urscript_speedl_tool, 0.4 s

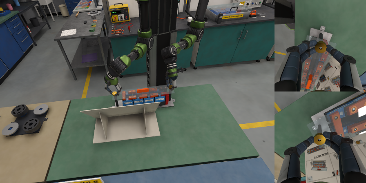R -207 711 751, 1 100 -1, 97 -1 -25, 22, tips 0 -23 145, 12 15 146, -12 17 147. L 179 711 786, 0 100 2, 27 2 -96, 22, tips 0 23 145, 12 -17 147, -12 -16 146. Base. Camera 859, -5 69 73, 100 7 0

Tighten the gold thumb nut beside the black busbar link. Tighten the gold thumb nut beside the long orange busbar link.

speedl(in_tool([0.001, -0.002, -0.002, 0.01, 0.00, 0.70]), a=5) # right
rq_move(208) # right
set_thumb([0.000, -0.025, 0.005]) # right
set_index([0.000, 0.017, 0.005]) # right
set_middle([0.000, 0.029, 0.008]) # right
speedl(in_tool([0.000, 0.000, -0.002, 0.00, 0.00, 0.69]), a=5) # left
rq_move(207) # left
set_thumb([0.000, 0.032, 0.010]) # left
set_index([0.000, -0.032, 0.010]) # left
set_middle([0.000, -0.023, 0.005]) # left
set_base([0.000, 0.000, 0.000])
